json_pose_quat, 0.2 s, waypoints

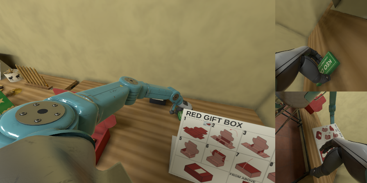R 330 -292 125, 33 15 -93, 24 94 23, 70, tips 15 4 124, 21 89 126, 4 89 125. L 673 281 17, 19 17 -97, -75 65 -3, 49, tips 14 -12 124, 21 -76 125, 4 -77 125. Base. Head 51 38. Camera 122 68 597, 49 62 -61, 78 -62 0
{"right": {"position": [0.330, -0.292, 0.125], "rotation": [0.154, 0.140, 0.973, 0.098], "gripper": 0.070, "thumb": [0.015, 0.004, 0.124], "index": [0.021, 0.089, 0.126], "middle": [0.004, 0.089, 0.125]}, "left": {"position": [0.673, 0.281, 0.017], "rotation": [0.126, -0.414, 0.901, 0.039], "gripper": 0.049, "thumb": [0.014, -0.012, 0.124], "index": [0.021, -0.076, 0.125], "middle": [0.004, -0.077, 0.125]}, "base": [0.000, 0.000, 0.000], "head": [0.898, 0.660]}

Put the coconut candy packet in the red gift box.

{"left": {"position": [0.673, 0.281, 0.045], "rotation": [0.127, -0.414, 0.901, 0.037], "gripper": 0.034, "thumb": [0.018, -0.043, 0.118], "index": [0.021, -0.057, 0.121], "middle": [0.004, -0.067, 0.123]}, "head": [0.896, 0.662]}
